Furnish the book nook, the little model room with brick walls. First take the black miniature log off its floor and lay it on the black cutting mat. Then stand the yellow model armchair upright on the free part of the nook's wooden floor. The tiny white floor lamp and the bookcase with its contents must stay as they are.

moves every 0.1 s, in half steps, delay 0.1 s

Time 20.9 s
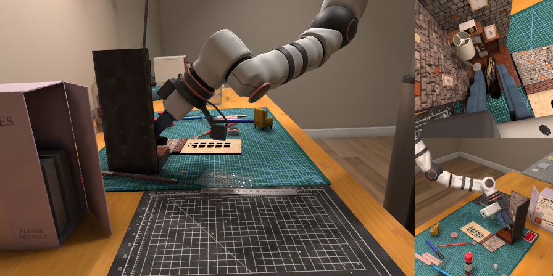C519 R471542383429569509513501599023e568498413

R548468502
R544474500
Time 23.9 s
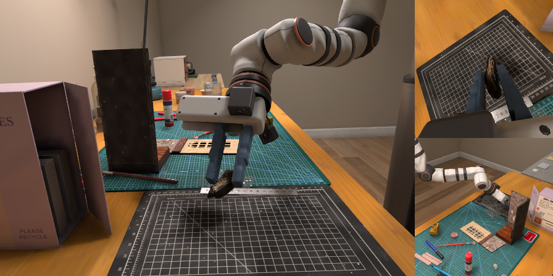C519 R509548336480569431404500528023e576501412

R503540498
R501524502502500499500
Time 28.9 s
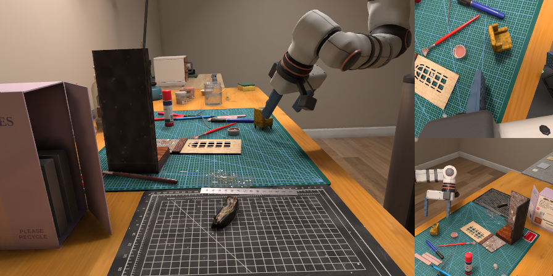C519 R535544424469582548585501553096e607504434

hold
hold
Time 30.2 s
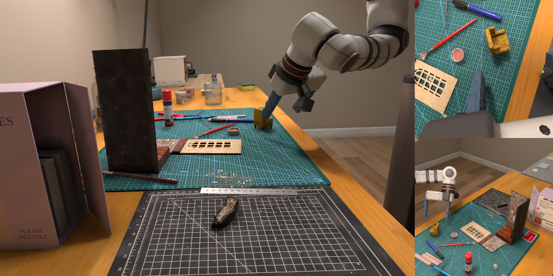C519 R534546427469581550585500553076e606504439

R492524542505502501500
R489528537503502501500
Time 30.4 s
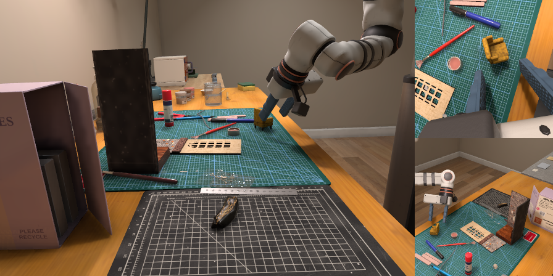C519 R533548433468579552585500552057e604503443

R486526531
R492522526
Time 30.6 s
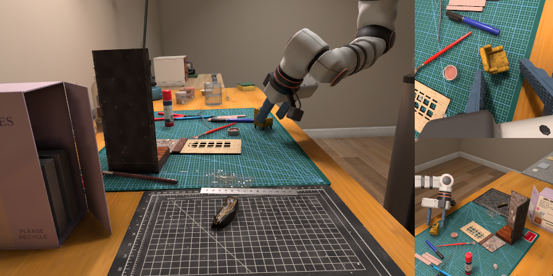C519 R532552437469579553586500551057e602503447

R498516520
R501508509
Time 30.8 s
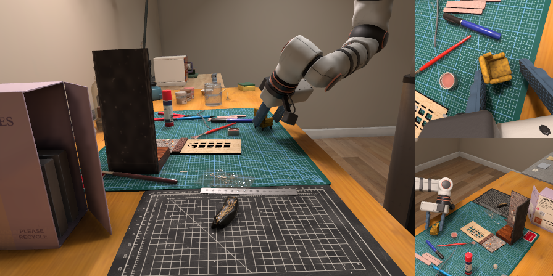C519 R531554439469579553586500551057e601502450

hold
hold
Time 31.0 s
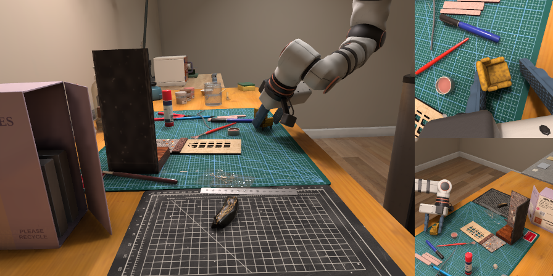C519 R531555440469579553586500551057e601502450

R499500498500500500470
hold
hold
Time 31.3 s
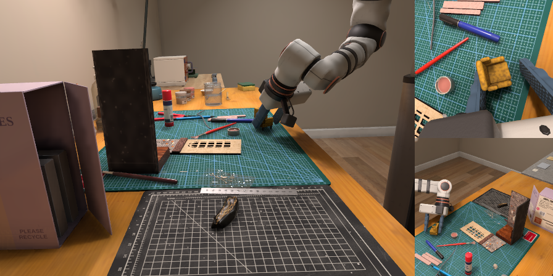C519 R531555440469579553586500551057e601502450

hold
hold
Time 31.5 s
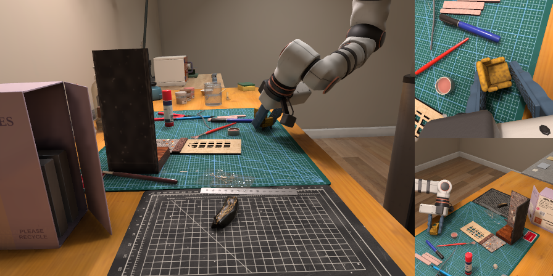C519 R531555440469579553586500551035e601502450

hold
hold
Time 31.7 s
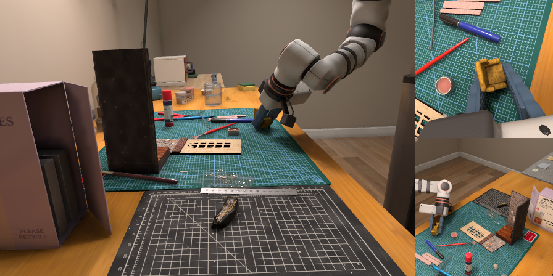C519 R530555440469579553586500551030e601502450

hold
R503478493
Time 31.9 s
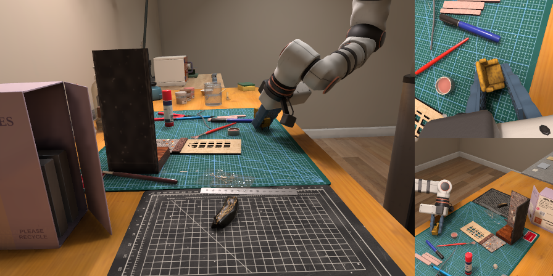C519 R531555440469579553586500551029e601502450

R506458490
R507456491
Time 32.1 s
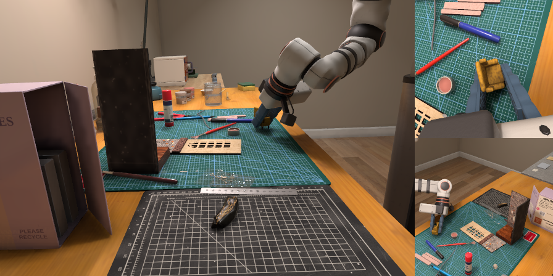C519 R531551440468579553586500551029e602502450

R505464492
R502480496
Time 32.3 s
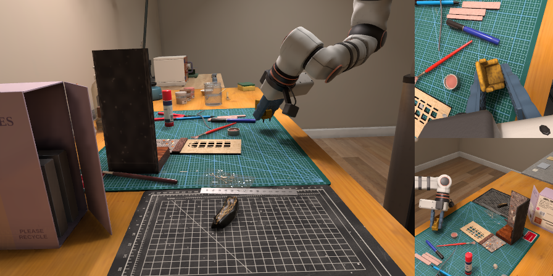C519 R531547439468579552586500552029e602502450

R501492497
hold
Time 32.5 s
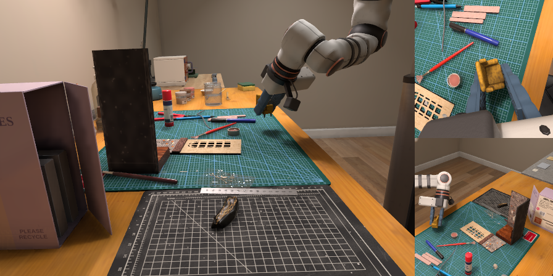C519 R532545439469579553586500551029e602502450

hold
R485498483501490502500
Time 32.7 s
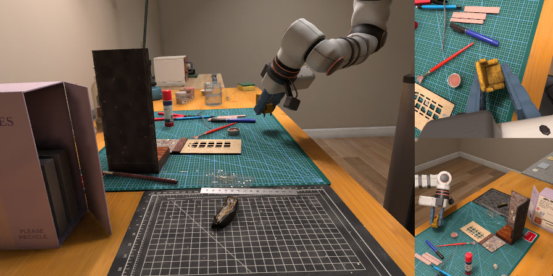C519 R532545439469579553586500551029e602502450

R470494465501478502500
R457490451500470500500
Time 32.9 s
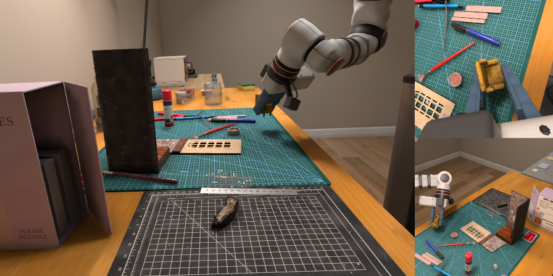C519 R529545436465579551583500556029e601503447

R449488442500466500500
R447488438500464500500
